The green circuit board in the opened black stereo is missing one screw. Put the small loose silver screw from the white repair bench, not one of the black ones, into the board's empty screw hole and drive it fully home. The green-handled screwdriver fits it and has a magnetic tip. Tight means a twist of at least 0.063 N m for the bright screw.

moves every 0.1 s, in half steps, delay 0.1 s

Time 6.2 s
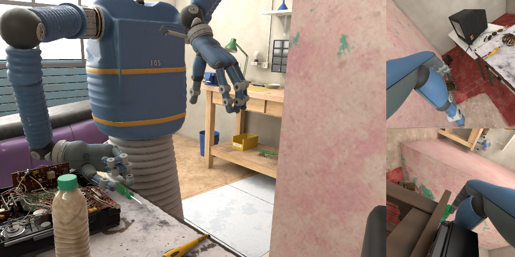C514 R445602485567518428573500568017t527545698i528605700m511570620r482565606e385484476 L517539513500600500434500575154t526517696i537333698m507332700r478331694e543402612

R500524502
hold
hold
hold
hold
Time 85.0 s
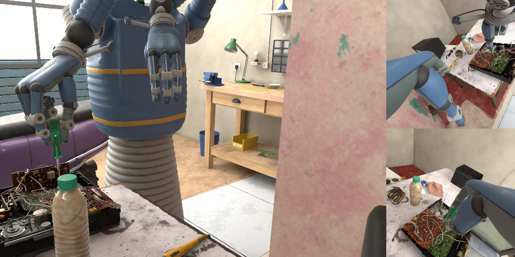C514 R412552450512598485451493413006t526553697i530599699m511571602r482561594e457402539 L473531510500600500480500598154t526517696i537333698m507332700r478331694e532400607

R496494499500394498500e313458374
R496496499500390498500
R500496500499390496500e299480394
R502494500499392496500
R500494502499394496500e346512420
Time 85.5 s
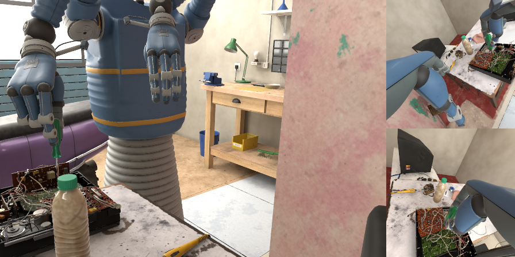C514 R412552449517598496516493401006t526553697i530599699m511571602r482561594e428394520 L472531509500600500480500598154t526517696i537333698m507332700r478331694e532400607

R500494500501392496500e404540422
R498494500500390498500
R498498500500382498500e463574422
R500498502502372498500
R499498504502364498500
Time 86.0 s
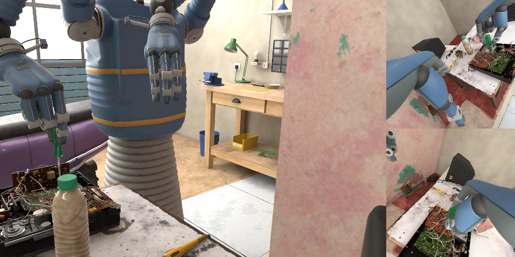C514 R413551449517598509577493436006t526553697i530599699m511571602r482561594e409398507 L473531510500600500480500598154t526517696i537333698m507332700r478331694e532400607

R499498504502360500500
R499496506502358500500
R501496506500356500500
R501496506502356500500e542606446
R503496505502356500500
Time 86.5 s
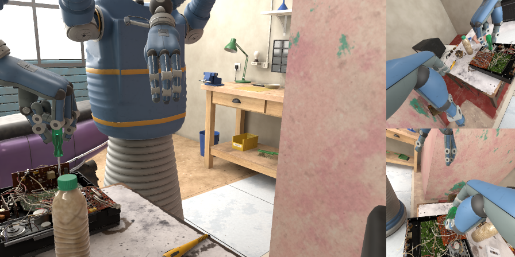C514 R413552450503598518597493522006t527553697i530599699m511571602r482561594e410414495 L472531510500600500480500598154t526517696i537333698m507332700r478331694e532400607

R505496505502356500500
R505496507502358500500
R505496507502382502500
R505496505502422502500
hold
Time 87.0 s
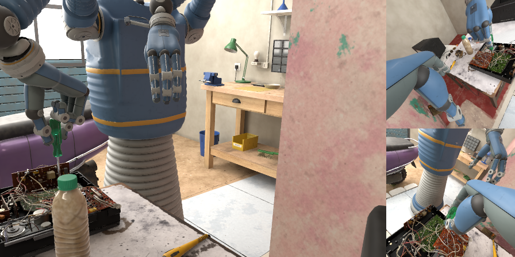C514 R413552450488598514545493589006t527553697i530599699m511571602r482561594e424427493 L473531510500600500480500598154t526517696i537333698m507332700r478331694e532400607

hold
R498496502
Re490518488
hold
R501494504
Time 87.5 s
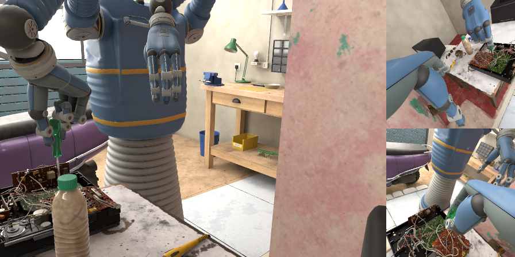C514 R413552450485598513535493593006t527553697i530599699m511571602r482561594e428429494 L472531510500600500480500598154t526517696i537333698m507332700r478331694e532400607

hold
hold
R501498504
hold
R501502504
R501502504
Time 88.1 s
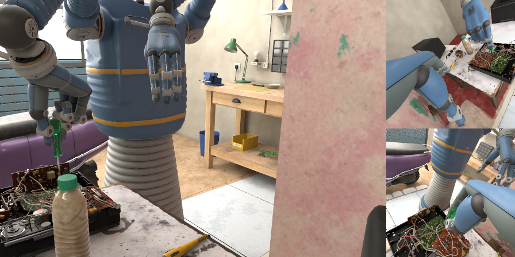C514 R413552450485598513535493593006t527553697i530599699m511571602r482561594e427428493 L472531510500600500480500598154t526517696i537333698m507332700r478331694e532400607

R501504504
R499506504
R499506504
hold
hold
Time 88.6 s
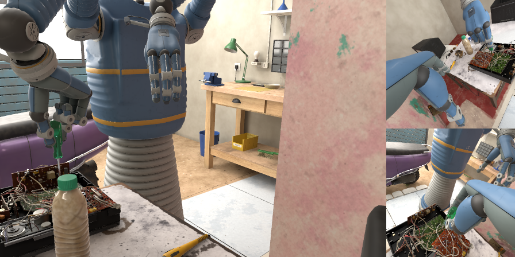C514 R413553450485598513535493593006t527553697i530599699m511571602r482561594e427429493 L472531510500600500480500598154t526517696i537333698m507332700r478331694e532400607

R500502502500506500500
R500504502500538500500
R498504500500570500500
R496504501498570500500
R496504501498550498500
hold
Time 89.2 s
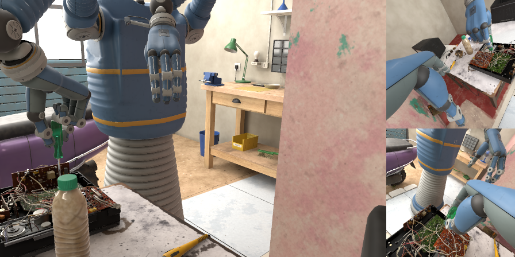C514 R413553450488598516556493582006t526554697i530599699m511571602r482561594e423428491 L473531510500600500480500598154t526517696i537333698m507332700r478331694e532400607

hold
hold
R499504504500502500500
hold
hold
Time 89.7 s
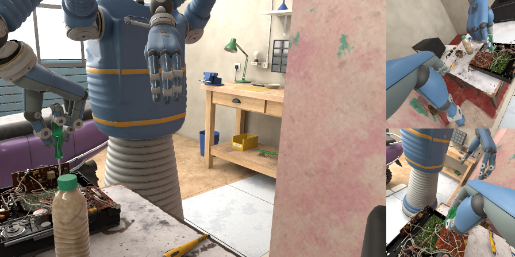C514 R413553449491598517564493576005t525554697i530599699m511571602r482561594e420427491 L473531510500600500480500598154t526517696i537333698m507332700r478331694e532400607

R497504506500520500500e478510488
R497504504500536500500
R497504504500538500500
hold
R497504504
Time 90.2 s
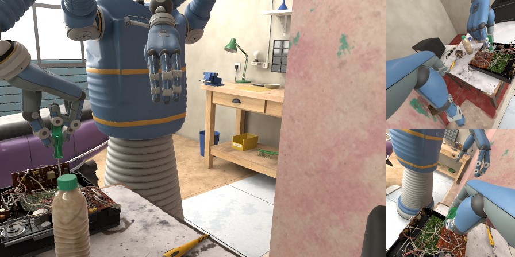C514 R413553449493598518573493568005t525554697i530599699m511571602r482561594e417426491 L472531510500600500480500598154t526517696i537333698m507332700r478331694e532400607

hold
hold
hold
R499482506
R499458506
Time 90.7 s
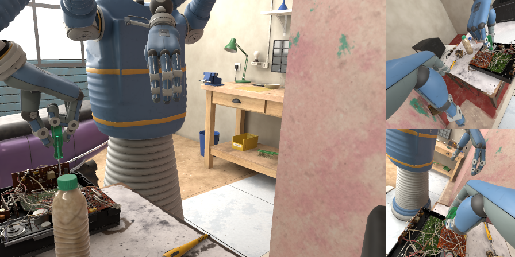C514 R413553449494598519577493564005t524554697i530599699m511571602r482561594e416425491 L473531510500600500480500598154t526517696i537333698m507332700r478331694e532400607

R505424509496500497500
R513398517493500495500
R524406535482500487500e491412549
R531432554473500479500
R539464568466500472500
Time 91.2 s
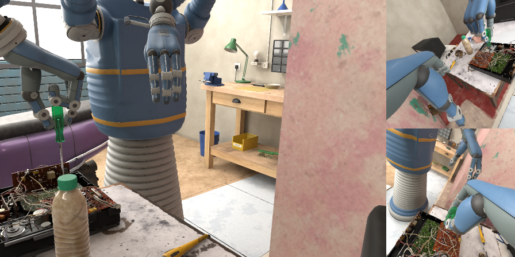C514 R415540451498599513577493564006t526553697i530599699m511571602r482561594e416415497 L472531510500600500480500598154t526517696i537333698m507332700r478331694e532400607

R544486575463498467500
R548500575462498465500
R550508574460496462500
R552516572460498462500e421448533
R551526570460496462500e404464516
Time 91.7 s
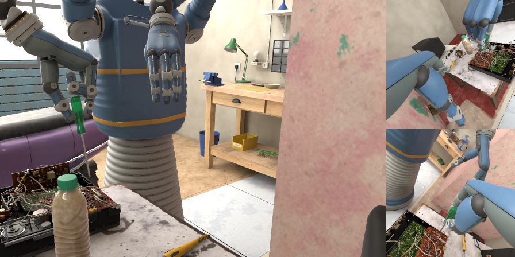C514 R424539463519597488575494566006t526553697i530599699m511571602r482561594e410395510 L472531510500600500480500598154t526517696i537333698m507332700r478331694e532400607

R540542570462498465500e385486496
R529556568462498465500
R517570566460500464500
R511582563460500464500
R509590563460500464500e352600417
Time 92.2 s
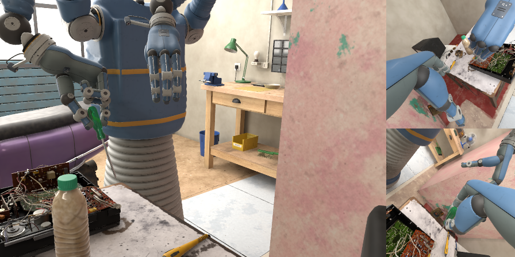C514 R432548473540584463573495568006t526553697i530599699m511571602r482561594e388390512 L472531510500600500480500598154t526517696i537333698m507332700r478331694e532400607

R512598559462500465500e394630400
R513600553462500465500e436652391
R516602546463502467500e465672388
R518602538463502469500e455686399
R517602531464502471500
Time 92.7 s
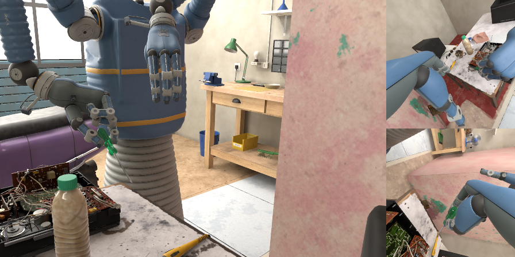C514 R436565481556561444573496569006t527553697i530599699m511571602r482561594e367411496 L473531510500600500480500598154t526517696i537333698m507332700r478331694e532400607

R517596527466502474500
R514586523470502476500
R513576517475500479500
R514568515477500482500
R512564510481500482500
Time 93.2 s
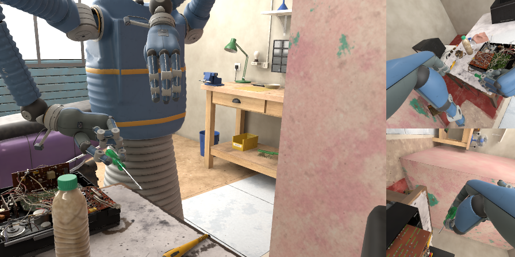C514 R441581485563537432573498568006t527553697i530599699m511571602r482561594e352447484 L472531510500600500480500598154t526517696i537333698m507332700r478331694e532400607

R511562508482500485500
R507560505482500485500
R507560505484498487500
R507564505488498490500e539598487
R510570504
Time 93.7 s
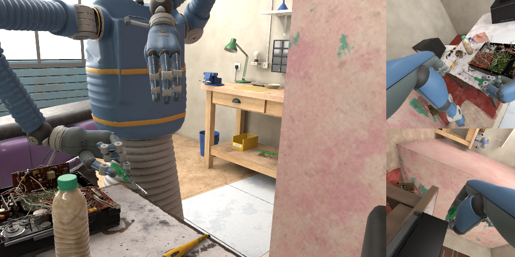C514 R444591486566521428574499567006t527553697i530599699m511571602r482561594e346472483 L472531510500600500480500598154t526517696i537333698m507332700r478331694e532400607

R508572503
R506570503
R501558504
R499542504
R497526504
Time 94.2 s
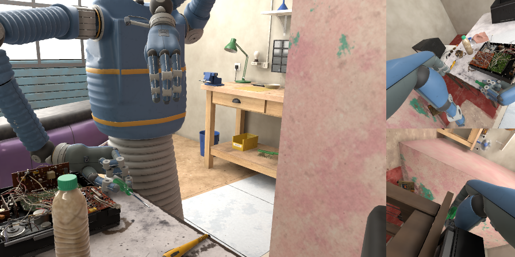C514 R445604486567518428573499568006t527553697i530599699m511571602r482561594e355487481 L472531510500600500480500598154t526517696i537333698m507332700r478331694e532400607

hold
hold
hold
hold
R500498502
R500496502
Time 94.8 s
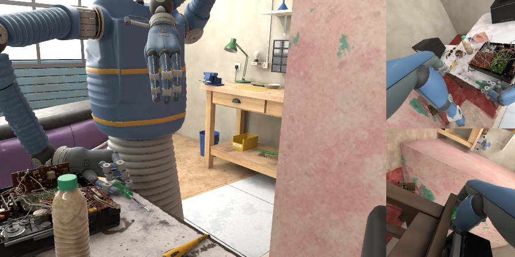C514 R445606486567518428573499568006t526553697i529599699m511571602r482561594e357489480 L472531510500600500480500598154t526517696i537333698m507332700r478331694e532400607

hold
hold
R497496504
hold
hold
R500496502
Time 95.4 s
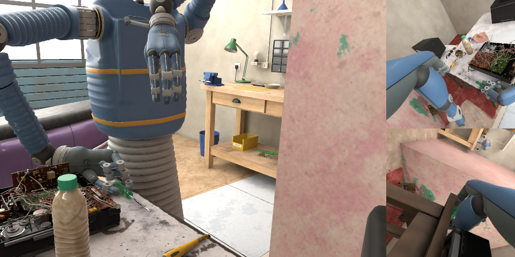C514 R445606486567519428573499568006t526553697i529599699m511571602r482561594e356489480 L472531510500600500480500598154t526517696i537333698m507332700r478331694e532400607

Rt501507498i501493498
Rt500503499i500497499
Rt500499500i500501500
Rt500498500i500502500
Rt500497500i500503500
Rt500497500i500503500
Ri499503500
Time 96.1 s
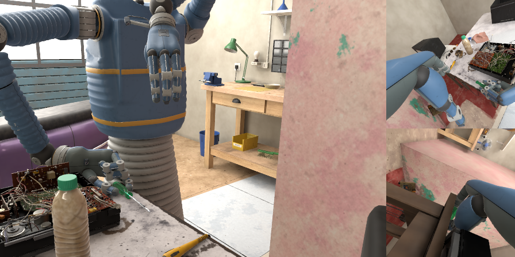C514 R445606486567519428573499568011t526550697i529602699m511571602r482561594e356489480 L472531510500600500480500598154t526517696i537333698m507332700r478331694e532400607

hold
Ri500501500
Rt500497500m500499506r500501504
Rt500496501i500500501m500498511r500502507
Rm500500510r500502507
Ri499500500m500500503r500501505
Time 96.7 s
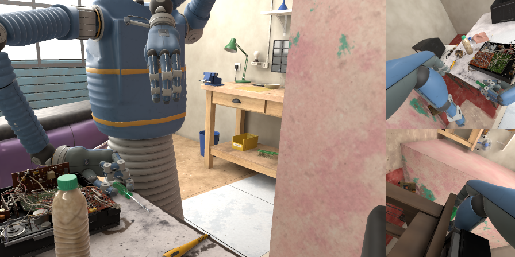C514 R445606486567519428573499568015t526546697i529605700m511569608r482562599e356489480 L472531510500600500480500598154t526517696i537333698m507332700r478331694e532400607

Rm500500503
Rm500500503r500501501
R499494504i500501500m499500504r500501502
R499478504t501499500m499500504r500501502
R499460504m500500504r500501502
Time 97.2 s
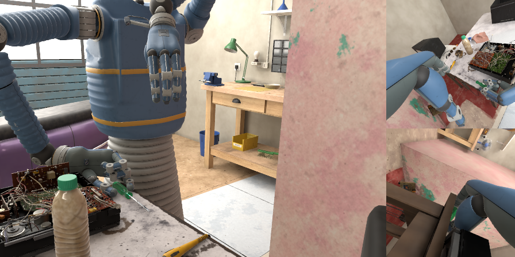C514 R445606486567519428573499568017t526545698i528606700m511569615r482564604e356489480 L472531510500600500480500598154t526517696i537333698m507332700r478331694e532400607

R501436504t500499500m500501503
R501420506r500500501
R502404514r500500501e449424511
R500392522
R499386528
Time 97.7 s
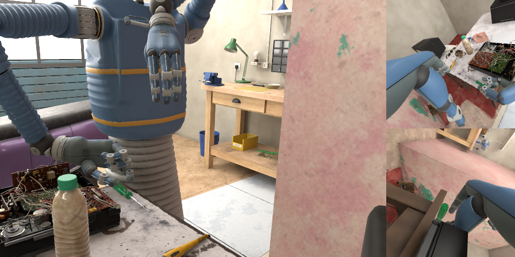C514 R445596487567520428573499568018t526544698i528606700m511570619r482564606e351479481 L472531510500600500480500598154t526517696i537333698m507332700r478331694e532400607

R498386532e471410513
R499400528e493420507
R502420525
R502448514
R501470508
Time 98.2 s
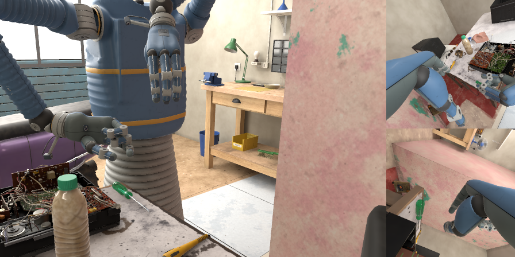C514 R444577492567520429573499568018t526544698i528606700m511570619r482564607e345462483 L472531510500600500480500598154t526517696i537333698m507332700r478331694e532400607

hold
hold
hold
hold
hold
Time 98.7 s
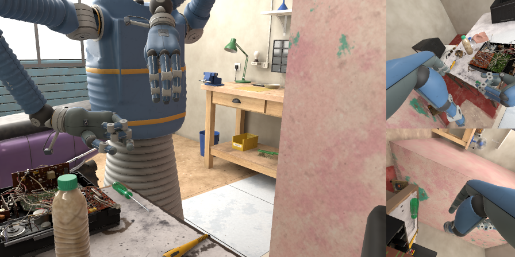C514 R444574492567519428573499568018t526544698i528606700m511570619r482564607e345460484 L472531510500600500480500598154t526517696i537333698m507332700r478331694e532400607

hold
hold
hold
hold
hold
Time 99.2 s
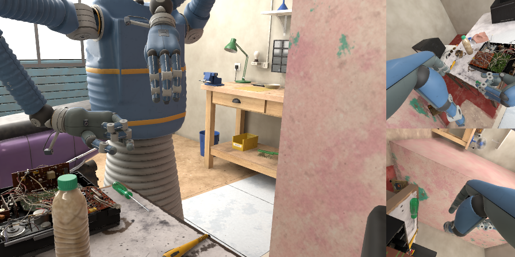C514 R444574492567519428573499568018t526544698i528606700m511570619r482564607e345460484 L472531510500600500480500598154t526517696i537333698m507332700r478331694e532400607

hold
hold
hold
hold
hold
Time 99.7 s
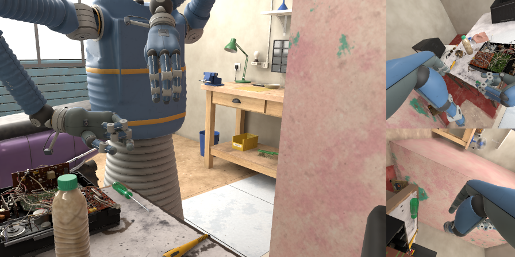C514 R444574492567519428573499568018t526544698i528606700m511570619r482564607e345460484 L472531510500600500480500598154t526517696i537333698m507332700r478331694e532400607

done
